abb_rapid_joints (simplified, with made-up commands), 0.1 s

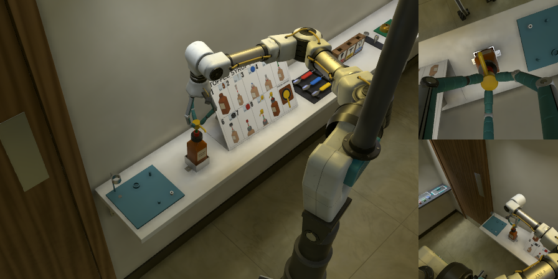R joints 80 38 -82 108 82 -92 37, 566 -115 224, 3 3 -100, 85 52 4, 22, tips 0 -16 198, 17 10 199, -15 9 198. Torso joints 511. Base. Camera -192 815 1410, 41 -55 -73, -79 -61 1
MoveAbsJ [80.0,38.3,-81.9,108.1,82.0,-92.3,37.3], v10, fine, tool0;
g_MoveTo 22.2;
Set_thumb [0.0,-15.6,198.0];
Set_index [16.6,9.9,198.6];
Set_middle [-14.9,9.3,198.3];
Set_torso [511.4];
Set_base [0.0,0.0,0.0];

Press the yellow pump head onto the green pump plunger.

MoveAbsJ [79.9,38.2,-81.9,108.1,82.1,-92.4,37.4], v30, fine, tool0;
g_MoveTo 7.2;
Set_thumb [0.0,3.5,191.3];
Set_index [-10.6,-6.2,186.9];
Set_middle [11.1,-6.6,187.3];
Set_base [0.1,-0.1,0.0];
